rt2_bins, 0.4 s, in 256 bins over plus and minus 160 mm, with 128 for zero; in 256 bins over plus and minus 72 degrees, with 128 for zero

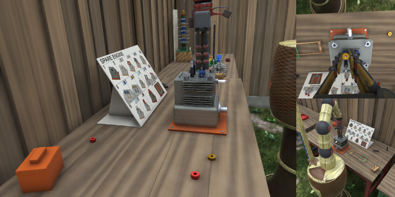R 477 252 220, -1 0 -100, 0 100 0, 20. Base. Camera 405 1088 381, 31 -89 -33, -95 -31 -7

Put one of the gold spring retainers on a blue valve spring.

0 128 128 128 128 128 128 188 128 128 128
